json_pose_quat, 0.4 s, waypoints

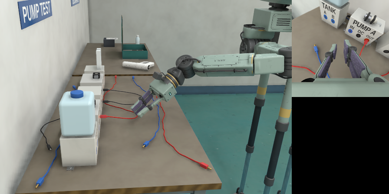R 735 337 91, 70 41 -59, 60 -78 17, 20. Base. Camera 700 1271 512, 1 -93 -36, -100 -2 2
{"arm": {"position": [0.735, 0.337, 0.091], "rotation": [0.071, -0.830, -0.323, -0.449], "gripper": 0.020}, "base": [0.000, 0.000, 0.000]}

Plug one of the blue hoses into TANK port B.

{"arm": {"position": [0.673, 0.392, 0.083], "rotation": [0.110, -0.728, -0.506, -0.449]}}
